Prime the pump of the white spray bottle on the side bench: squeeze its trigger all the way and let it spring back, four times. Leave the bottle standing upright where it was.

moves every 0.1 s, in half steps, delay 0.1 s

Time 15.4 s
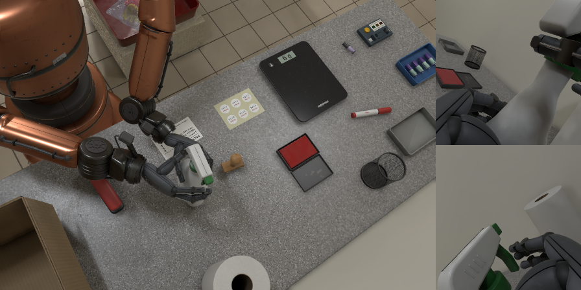C568 R516688303590507542542500409081t513489603i517590604m504590605r489586602e393683335 L517713308523524406403500477046t513491605i519433605m504431605r490431602e488649397

Rt500513501i500488501m500488500r500488500
Ri500489500m500488500r500489500
Rt500505499i500498500m500488500r500489500
Rt500503498i500503500m500488500r500488500
Rt500501501i500496501m500499500r500499500
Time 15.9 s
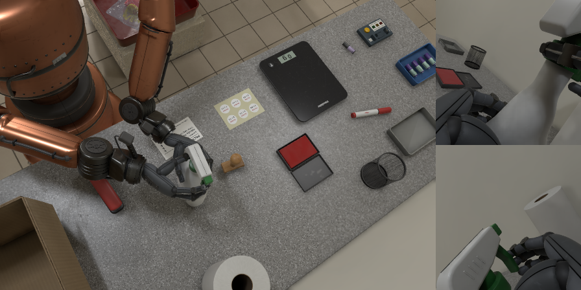C568 R516688303590507542542500409060t513504605i517577605m504575605r489573602e393683335 L517713308523524406403500477046t513491605i519433605m504431605r490431602e488649397

Rt501518500i500486500m500496499
Rt502534496i500477498m500491498
Rt502537494i500477498m500488498 Lt501460486i498523494m499513497
Rt502536491i500476497m500488498r500498500
Rt501535490i500475496m500490499r500494500
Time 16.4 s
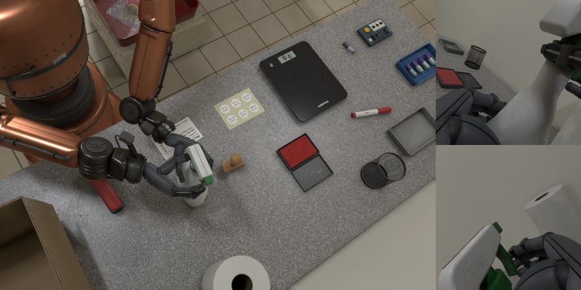C568 R516689304590507543543500410050t514509606i517573606m503570605r489571602e393683335 L517713308523524406403500477046t513491605i519433605m504431605r490431602e488649397

Rt501534489i500475495
Rr500495500
Rt500535489
hold
Rt500519497i500488499m500497500
Rt501500500i500500501m500499500r500501500
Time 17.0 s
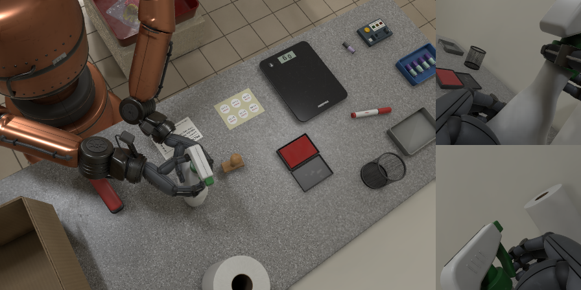C568 R516689304590507543543501410043t514512605i517570605m503565605r489565603e393682335 L517713308523524406403500477046t513491604i518433605m503431605r490431602e487649396

Rt500498500i500502500m500502500r500504500
Rt500498500i500504500m500504500r500506500
Rt500493499i500509499m500508499r500513500
Rt500483497i500516497m501518499r500520500
Rt500482497i501516497m501518499
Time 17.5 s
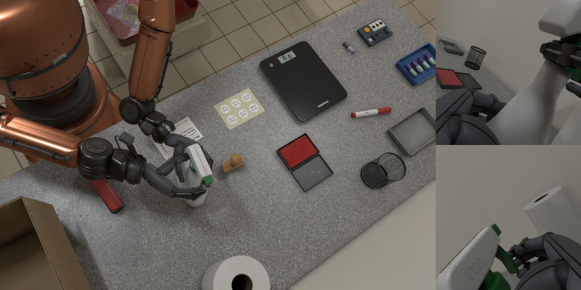C568 R516688303591507542542500409060t513503605i517578605m503575605r489571603e393683335 L517713308523524406403500477047t513491604i518433605m503431605r490431602e488649396

Rt499490499i501508499m501513500r500510499
Rt499499500i500499501m500502500
Rt500503501i500495502m500497500
R495498497t500501501i500498501m500499501r500503500
R484498492r500502500
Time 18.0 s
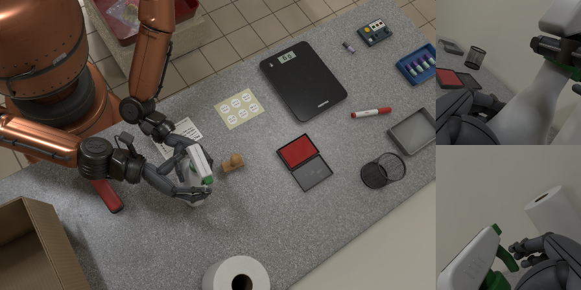C568 R516688303590507542542500409081t513489603i518589604m504589605r489588602e393683335 L517713308523524406403500477046t513491604i518433605m503431605r490431602e488649396

R471498486m500501500
R460496481
R448486484
R433470492
R420466502 L499498502
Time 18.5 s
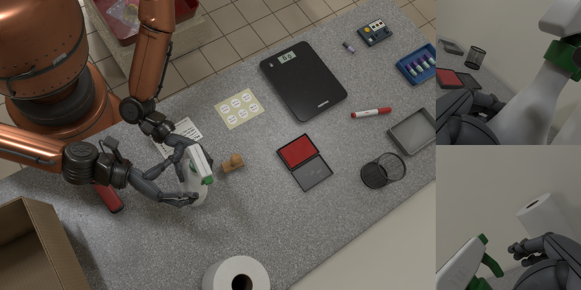C568 R508687300591507542542500409081t513489603i518589604m504590605r489590602e383680329 L517713308523524406403500477047t513491604i518433605m503431605r490431602e488649396

R415470511 L499488502
R414474517 L500482496500498500500
R414476523 L502480486498492499500
R414476528 L500482476498486499500
R414476528 L499488475498484499500
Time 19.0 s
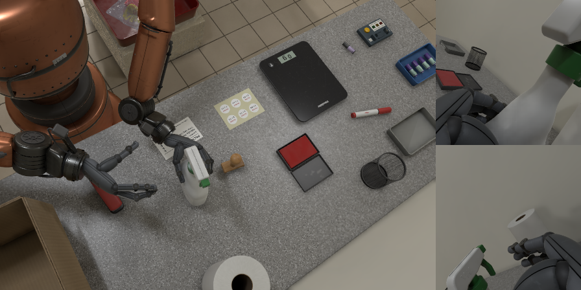C568 R488680302591507542542500409081t513490603i518589604m504590605r489590602e359663318 L517712307524525406403500475046t509491604i517434605m503431605r489430602e487648396

R424478526 L500494482498488499500t508460488r501507500
R443482522 L500504491500492500500
R465488517 L501510498
R485494508 L500512500
L499510502t508460487
